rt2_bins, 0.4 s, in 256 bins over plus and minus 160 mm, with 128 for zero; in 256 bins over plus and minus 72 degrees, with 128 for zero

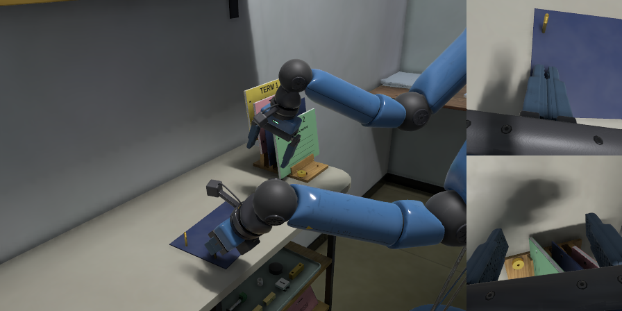R 603 85 925, 35 -9 -93, 93 -9 36, 94. L 611 382 836, 68 -18 -72, -26 -97 0, 4. Base. Camera 261 955 1336, 42 -81 -41, -90 -43 -5

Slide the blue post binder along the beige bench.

0 128 128 128 128 128 128 0 126 136 128 128 128 128 201 128 128 128
